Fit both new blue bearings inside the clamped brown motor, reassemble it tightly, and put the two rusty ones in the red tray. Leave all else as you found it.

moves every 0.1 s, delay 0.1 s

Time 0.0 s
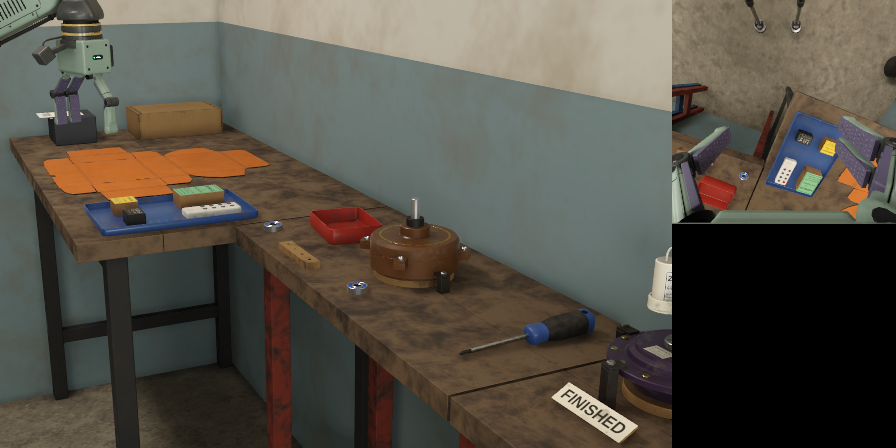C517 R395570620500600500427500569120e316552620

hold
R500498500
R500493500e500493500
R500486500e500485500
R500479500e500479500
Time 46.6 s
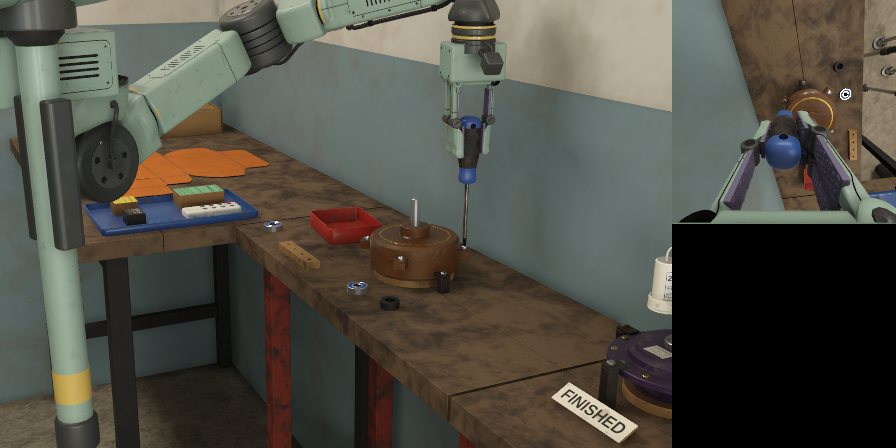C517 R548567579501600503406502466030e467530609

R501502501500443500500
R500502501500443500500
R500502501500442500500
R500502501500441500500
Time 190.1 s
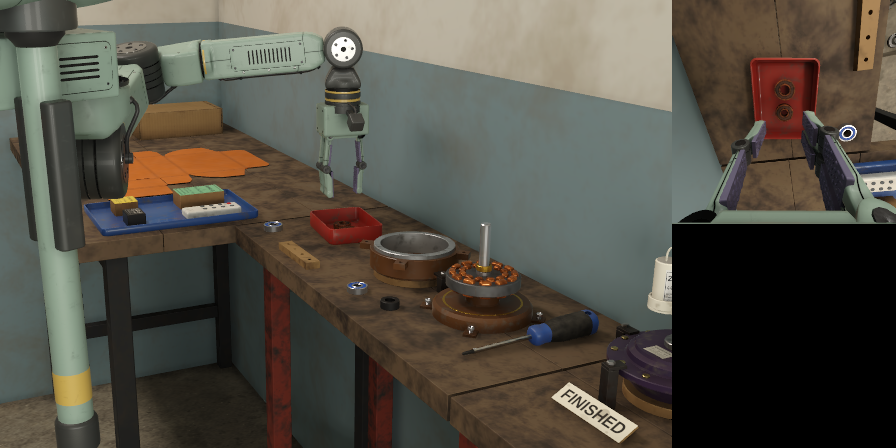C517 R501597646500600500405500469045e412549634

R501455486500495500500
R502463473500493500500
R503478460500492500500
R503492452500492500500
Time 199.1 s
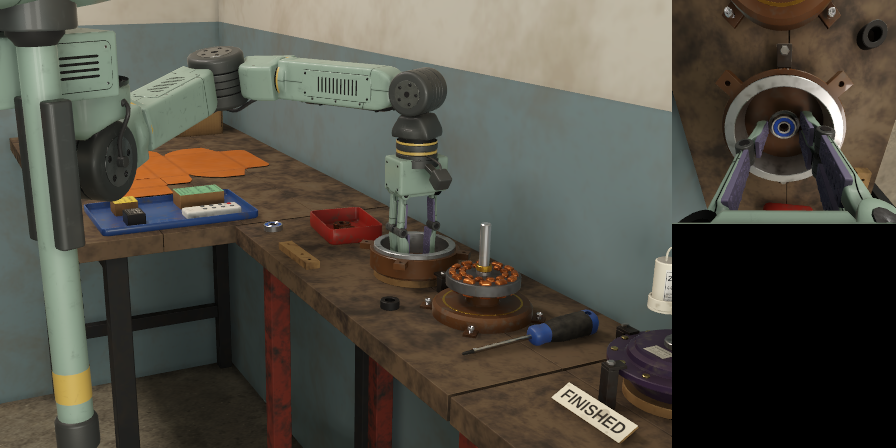C517 R530610586500600500410500457039e449550627

hold
hold
hold
hold
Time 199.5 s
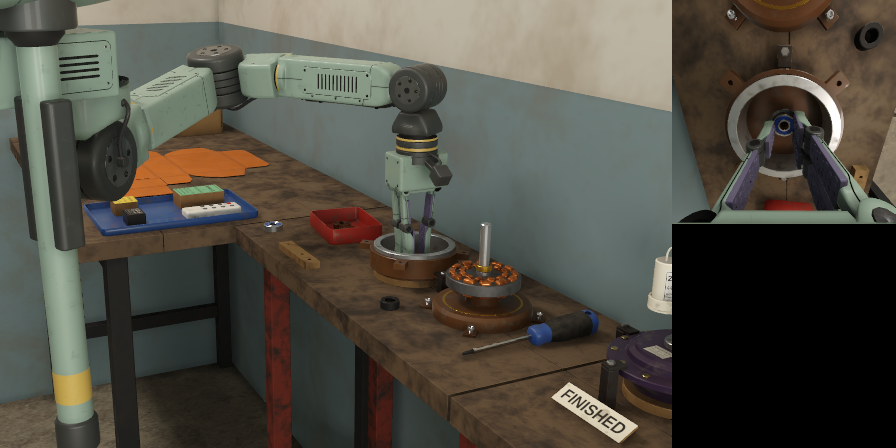C517 R530609586501600500410500457017e449549627

R500502500
R500505500
R500507500
R500508499
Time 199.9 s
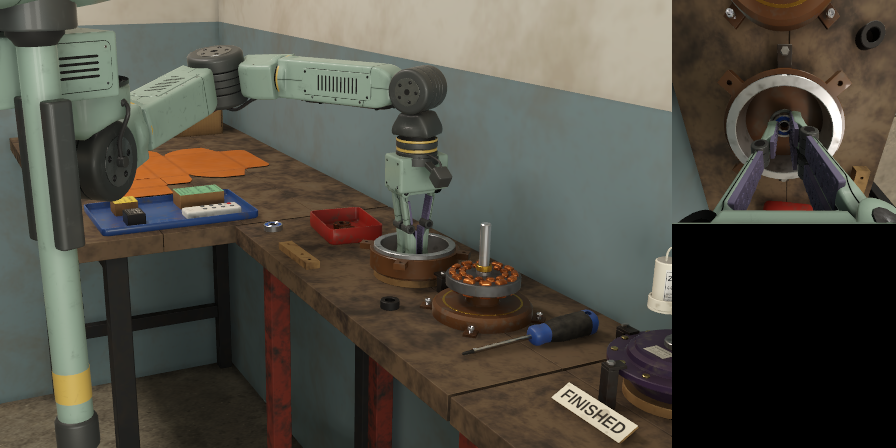C517 R530610586500600500410500457013e449550627

R500511500
R500514500
R500515500
R500516500
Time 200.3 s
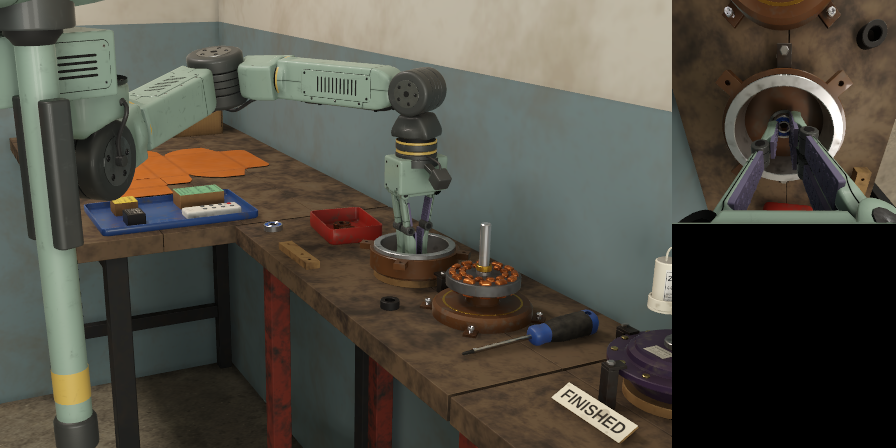C517 R529611586501600500410501457013e449550627

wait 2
R500502500
R500488500500500500523e500496499
R500468500500500500500
R500453499
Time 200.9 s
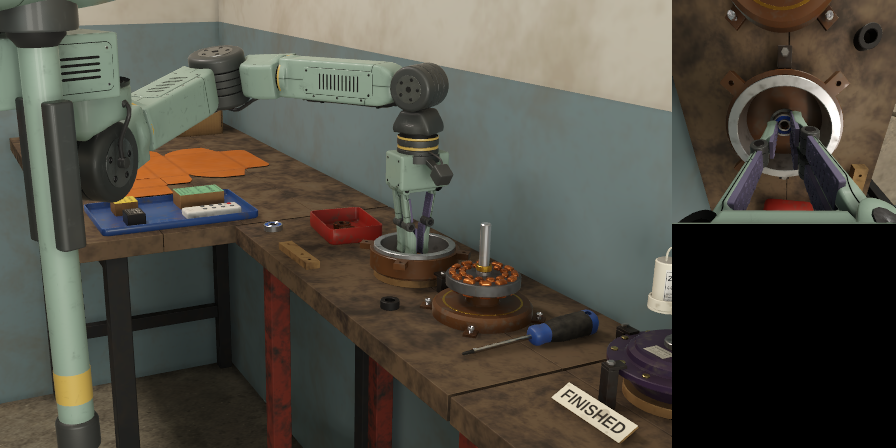C517 R530607586500600500410500457017e449549627

R502448495
R506449489
R512458476
R518469464
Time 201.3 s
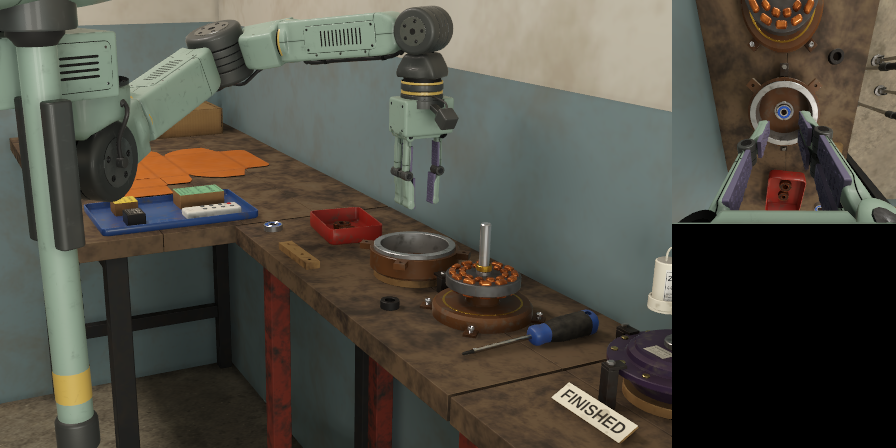C517 R531585582500600500410500457036e451540624

R522483456
R524491452
R524496451
R523497453
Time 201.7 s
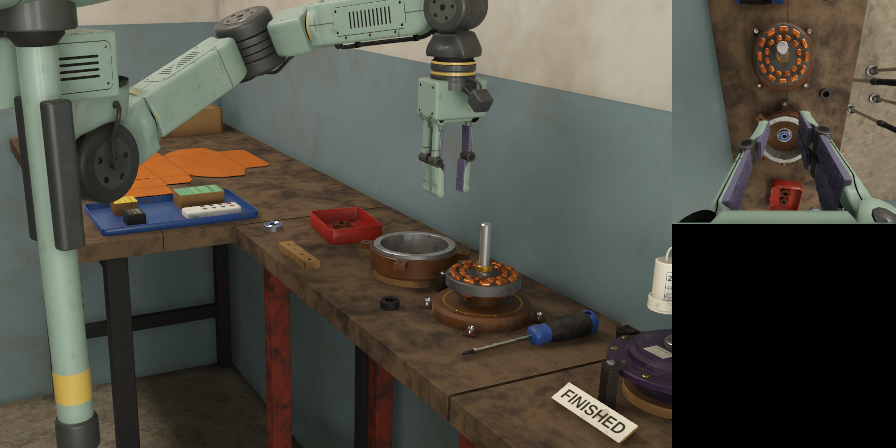C517 R541578563500600500410500457036e464534613

R521497458
R518498465
R512505478
R506511488
